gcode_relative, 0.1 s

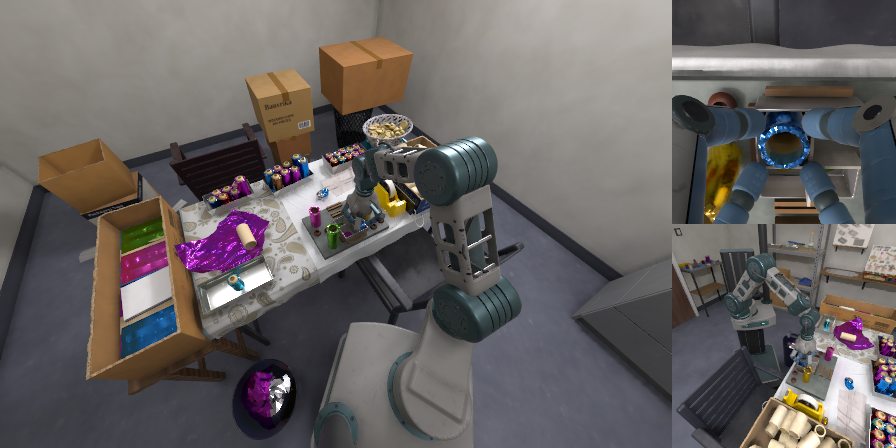R 515 261 88, 0 0 -100, -6 100 0, 45, tips 0 -32 157, 32 0 157, 0 32 157, -32 0 157. Base. Head 19 54. Camera 9 186 765, 56 19 -81, 32 -95 0

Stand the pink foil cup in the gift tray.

G91 G1 X0.0 Y0.0 Z0.0 A0.0 B0.0 C0.0 S49.7
M100 (thumb) 0.0 0.3 1.0
